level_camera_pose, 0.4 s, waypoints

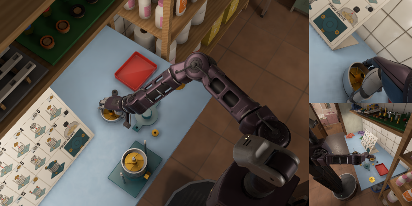R -160 1287 532, -9 100 3, -91 -9 39, 81, tips 12 -8 104, 18 97 101, 3 93 105, -11 89 103, -23 83 88. Base. Camera 1305, 1 91 41, 100 -1 0
R460822383491600503409491539081t500500500i500500500m500500500r500500500l500500500 B500500500

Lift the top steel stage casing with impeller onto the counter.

R461811381492600503409491540081t499482491i500514489m500512491r501512493l500515489
